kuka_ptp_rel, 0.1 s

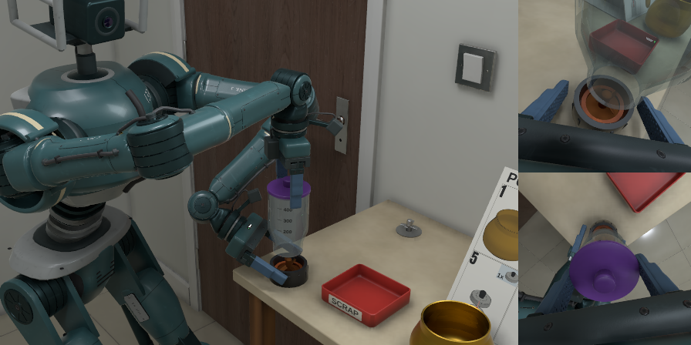R joints 106 2 -91 79 -74 93 -143, 431 67 198, -1 0 -100, 65 -76 0, 82. L joints 92 11 -130 125 -159 101 -43, 430 71 31, 88 10 -47, 12 -99 0, 96. Torso joints 385. Base. Camera 903 -986 781, -41 81 -43, 89 45 -1

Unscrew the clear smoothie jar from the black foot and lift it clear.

R: PTP_REL {A1 0.44, A2 3.30, A3 -0.06, A4 2.17, A5 0.30, A6 0.34, A7 3.23}
R: GRIP(70.2)
L: PTP_REL {A1 0.01, A2 0.05, A3 -0.03, A4 0.06, A5 -0.05, A6 0.01, A7 0.04}
L: GRIP(103.6)
